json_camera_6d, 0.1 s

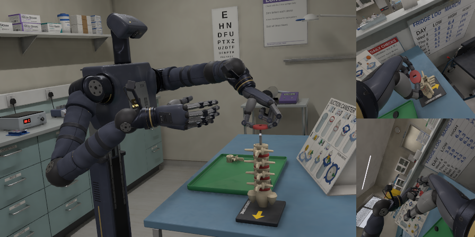R 67 -49 1062, 81 -32 49, 56 19 -80, 96, tips 15 -12 123, 21 106 124, 4 106 125, -13 107 122, -28 104 102. L 244 33 1081, -9 99 -13, -87 -1 50, 26, tips 16 -19 107, 16 -74 108, 6 -45 62, -10 -43 56, -22 -42 51. Camera 492, -7 -98 -17
{"right": {"position": [0.067, -0.049, 1.062], "rotation": [-0.165, -0.927, -0.337, 0.561, 0.192, -0.805], "gripper": 0.096, "thumb": [0.015, -0.012, 0.123], "index": [0.021, 0.106, 0.124], "middle": [0.004, 0.106, 0.125], "ring": [-0.013, 0.107, 0.122], "little": [-0.028, 0.104, 0.102]}, "left": {"position": [0.244, 0.033, 1.081], "rotation": [-0.491, -0.158, -0.857, -0.867, -0.011, 0.498], "gripper": 0.026, "thumb": [0.016, -0.019, 0.107], "index": [0.016, -0.074, 0.108], "middle": [0.006, -0.045, 0.062], "ring": [-0.010, -0.043, 0.056], "little": [-0.022, -0.042, 0.051]}}

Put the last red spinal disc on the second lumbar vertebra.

{"right": {"position": [0.067, -0.049, 1.062], "rotation": [-0.165, -0.927, -0.336, 0.562, 0.192, -0.805], "gripper": 0.096, "thumb": [0.015, -0.012, 0.123], "index": [0.021, 0.106, 0.124], "middle": [0.004, 0.106, 0.125], "ring": [-0.013, 0.107, 0.122], "little": [-0.028, 0.104, 0.102]}, "left": {"position": [0.243, 0.033, 1.080], "rotation": [-0.491, -0.159, -0.857, -0.867, -0.011, 0.499], "gripper": 0.010, "thumb": [0.016, -0.025, 0.105], "index": [0.018, -0.065, 0.105], "middle": [0.006, -0.045, 0.062], "ring": [-0.010, -0.044, 0.056], "little": [-0.021, -0.041, 0.051]}}
